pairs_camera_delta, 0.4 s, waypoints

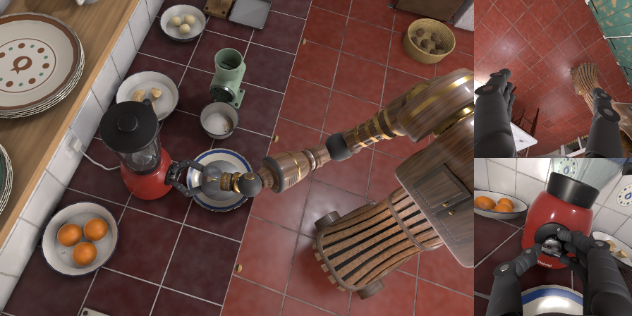R -190 57 1177, -98 -11 16, 11 -99 2, 35, tips 0 -26 145, 23 16 144, 0 27 147, -23 15 144. L 592 648 481, -6 40 91, -47 -82 33, 126, tips 0 76 145, 23 -74 147, 0 -74 147, -23 -74 147. Camera 1195, 6 -40 -91

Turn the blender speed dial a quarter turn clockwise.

R: position x=-1 y=+2 z=+0 rotation rx=+0.1 ry=+0.1 rz=-0.1 grip=+8 thumb thumb_x=+0 thumb_y=-5 thumb_z=-1 index index_x=+0 index_y=+11 index_z=+2 middle middle_x=+0 middle_y=+2 middle_z=+0 ring ring_x=+0 ring_y=+13 ring_z=+2 | L: position x=+2 y=+0 z=+0 rotation rx=+0.0 ry=-0.1 rz=-0.1
